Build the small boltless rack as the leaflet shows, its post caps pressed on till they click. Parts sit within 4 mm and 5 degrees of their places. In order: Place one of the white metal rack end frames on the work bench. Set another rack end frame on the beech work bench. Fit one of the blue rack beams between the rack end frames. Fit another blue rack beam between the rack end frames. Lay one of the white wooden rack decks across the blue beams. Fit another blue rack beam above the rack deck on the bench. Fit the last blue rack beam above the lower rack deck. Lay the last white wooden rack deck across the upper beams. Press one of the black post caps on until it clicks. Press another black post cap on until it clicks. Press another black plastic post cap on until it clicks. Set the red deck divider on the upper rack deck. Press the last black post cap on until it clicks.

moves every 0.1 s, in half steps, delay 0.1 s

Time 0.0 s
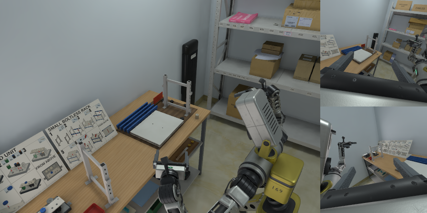C534 R605685527406507466466498594110e684746562 L503683428510508599599502489110e525744367

hold
R500496500 L500496500
R500488500e500488500 L500488500e500488500
R500478500e498478500 L500478500e500478502
R500468500e498468500 L500468500e500468502
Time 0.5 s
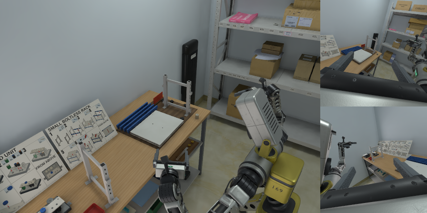C534 R605681527406507466466498594110e684743563 L503679428510508599599502489110e525742367

R500458500e502458500 L500458500e500458498
R500448500e508446501 L500448500e501448494
R500452500e506450501 L500452500e501452496
R500460500e502460500 L500460500e500460500
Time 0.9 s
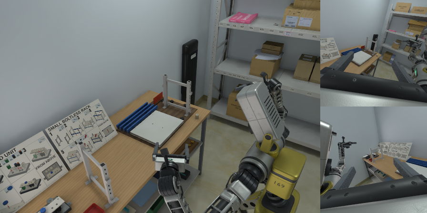C534 R605672527406507466466498594110e685732563 L503670428510508599599502489110e525731366

R500462500e500462500 L500462500e500462500
R500464500e498464500 L500464500e500464500
R500464500e498466500 L500464500e500464502
R500458500e500458500 L500458500e500460500
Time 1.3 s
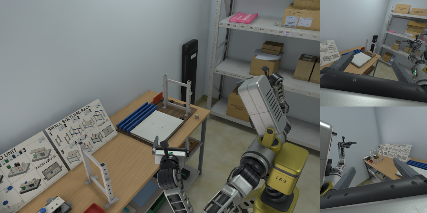C534 R605664527406507466466498594110e685724563 L503661428510508599599502489110e525723366

R500458500e500458500 L500460500e500460500
R500460500e500460500 L500460500e500460500
R500462500e500462500 L500460500e500460500
R500464500e500464500 L500462500e500462500
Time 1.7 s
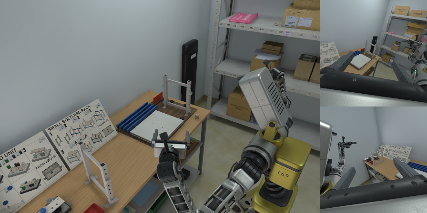C534 R605655527406507466466498594110e685715563 L503652428510508599599502489110e525714366

R500462500e500464500 L500464500e500464500
R500462500e498464500 L500464500e500464502
R500460500e498460500 L500460500e500460502
R500458500e500458500 L500456500e500458500
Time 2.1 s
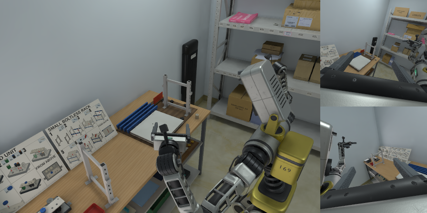C534 R605646527406507467466498594110e685706563 L503644428510508599599502489110e525705366

R500460500e500460500 L500458500e500460500
R500464500e496466499 L500466500e500466502
R500474500e492478501 L500474500e499476506
R500484500e494488499 L500484500e499486504
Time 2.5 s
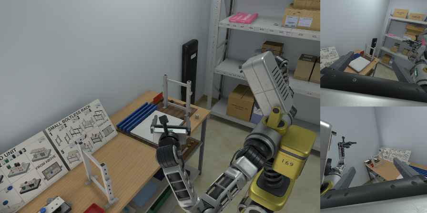C534 R605638527406507466466498594110e684699563 L503636428510508599599502489110e525698367

hold
hold
hold
hold
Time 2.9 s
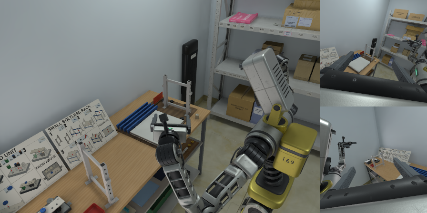C534 R605638527406507466466498594110e684698562 L503635428510508599599502489110e525697367

hold
B500500497
B500500484
R500500500 B500500466
L499500504 B500500452
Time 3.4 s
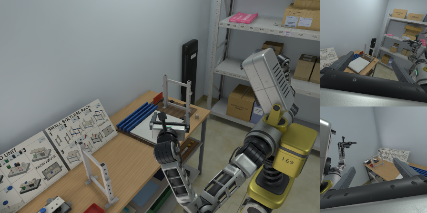C534 R609638528404507471471498596110e690698559 L502635434515508598599502484110e521697372

B500500446
R502500500 B500500448
B500500460
B500500479
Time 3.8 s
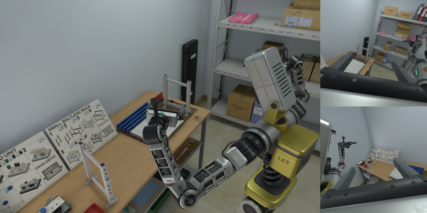C534 R622638530401507486486498599110e706699549 L501635453530508595595502470110e511697389

R498500500 B503500494
L499500496 B511500500
R496500501 B522500499
B534500497
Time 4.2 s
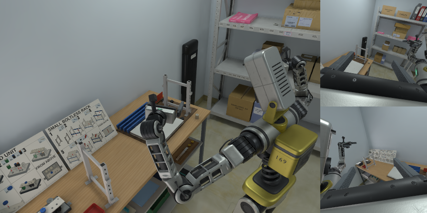C534 R620638533401507487487498599110e704698551 L499635457531508595595502469110e507697394

B544500495
B551500494
B557499494
B562499493
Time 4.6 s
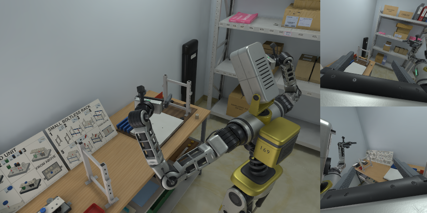C534 R606638554401507489489498599110e693698567 L484635480533508594594502467110e493697413

B565500493
B565500493
B563500493
B560499493
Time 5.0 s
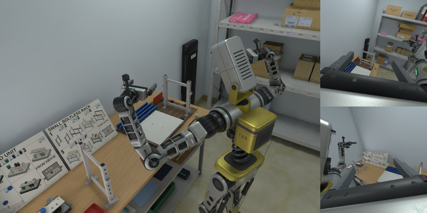C534 R591638577401507491491498600110e678698589 L467635507535508593594502465110e475697439

B555499494
B549500495
B540500496
B530500497
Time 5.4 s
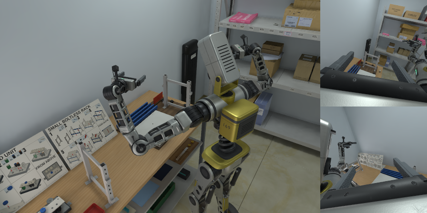C534 R580638594401507493492498600110e667698605 L455636526537508593593501463110e462697459

B520500498
B509500499
hold
hold
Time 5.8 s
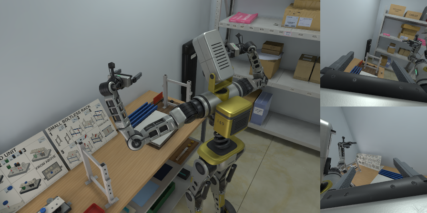C534 R579638597401507493493498600110e665698610 L453635529537508593593502463110e459697464

hold
hold
R488500498496492497494 L500506498493498507495
R477498490495482493483 L503510492483498513488
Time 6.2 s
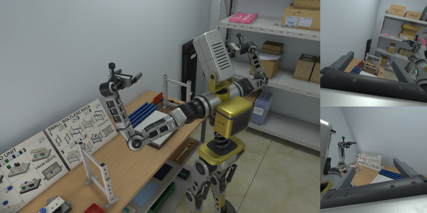C534 R578638597401508490490499600105e665697609 L454636528536511593593503464108e459696463

R467496482494474489500 L504514489477496516500
R462496483492472488490e533424486 L502518486474496520493
R470496488492476490500e518434493 L502518488476496518500
R477496492493482495500e494466511 L502514490481496515500
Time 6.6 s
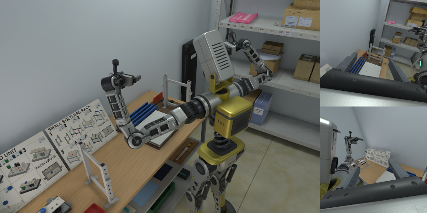C534 R571637593405515471472506596083e670683608 L454639526530531590593509465091e459689459

R479496492495484495500e466490532 L501510494484496511500
R475496491493480493489e443500549 L501510492483498513492
R468496488492474488500e425502558 L500516488476496518500
R461500489490472486488e411502557 L501518486472494521493
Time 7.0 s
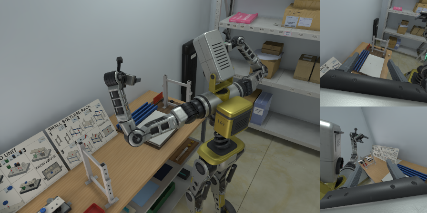C534 R565636591412518456457513589072e658682618 L455642524523547585593515466083e460683456

R458504495491472484500 L501518484472496521500
R460516505492478478488 L501518482472496521493
R464532522493488472500 L501518482471494523500
R471544539495500471496 L501516482471494523492
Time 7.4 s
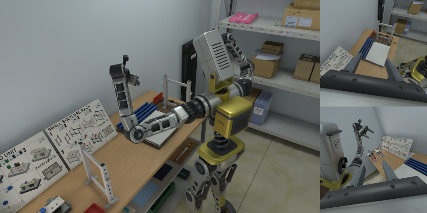C534 R556640593425528441447527580048e642681626 L455646520510568573591523466069e462675453

R485552552501512472500 L500518480472494521500
R496552554504520476500 L498518479474494520493
R502540543505520483500 L495518481479492515500e510482488
R502530533506516489500 L493518482484492511500e518484477
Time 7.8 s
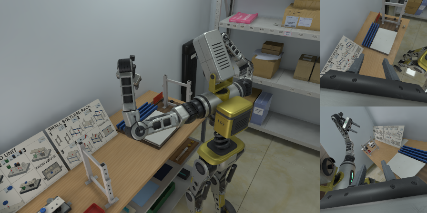C534 R554650603425542449462534586044e643681625 L454650516496581559589530465054e464670451

R503526529506514491500 L491518480486492510500e521486475
R505526529506514491500 L490520478486490508494e518494477
R506528534506516489500 L485528473487486506500e518502477
R504530533506518489500 L480534466489484504500e528506466
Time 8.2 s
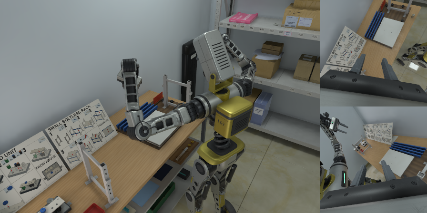C534 R555656610423550460474533591044e647680624 L452655511486586549590532469048e468669446

R506532536506520489500 L474540461489482504497e547496452
R509538542506522487500 L464550451492474501500e579482431
R511546553509526483500 L456562439494466497500e601474427
R512550557509528481500 L451568434499464494500e585490444
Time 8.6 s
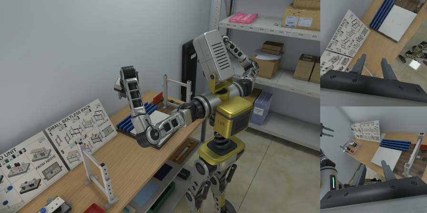C534 R558666622424561479497529596044e652680622 L443668498476589540595530488045e484666432

R512550557509530481500 L448568438503464492500
R512550557509530481500 L447566442508466491500
R512550559509530481500 L449564442508466489500
R514548557511530482500 L449562442508466489500
